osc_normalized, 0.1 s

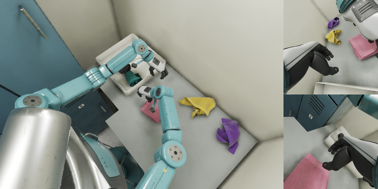R 478 142 882, -1 7 -100, -16 99 7, 44, tips 15 17 124, 21 76 125, 4 76 126. L 615 184 927, 0 0 -100, -48 88 0, 38, tips 15 -20 124, 21 -73 125, 4 -73 125. Base. Camera 258 -181 1744, 23 37 -90, 76 -64 -7

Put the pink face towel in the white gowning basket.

[0.006, -0.002, 0.023, 0.000, 0.000, 0.000, 0.07, 0.000, 0.000, 0.000, 0.000, 0.000, 0.000, 0.000, 0.000, 0.000, 0.000, 0.000, 0.000, 0.000, 0.000, 0.000, 0.19, 0.000, 0.000, 0.000, 0.000, 0.000, 0.000, 0.000, 0.000, 0.000, 0.000, 0.000, 0.000]
